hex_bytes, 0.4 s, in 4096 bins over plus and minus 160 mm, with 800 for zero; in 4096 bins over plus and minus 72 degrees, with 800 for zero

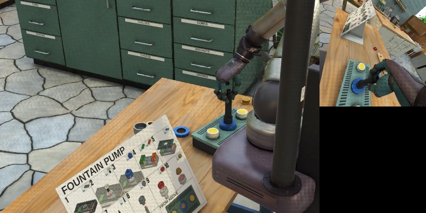R 201 845 1496, 0 100 0, -92 0 -38, 13, tips 14 31 124, 26 59 125, 8 60 125, -10 41 57, -22 41 51. Base. Camera 1017, -2 50 86, 100 4 0

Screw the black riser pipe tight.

8087FC8017FE7FFD06FFF8008008008008008008008008007F581F7F3800800800800800800
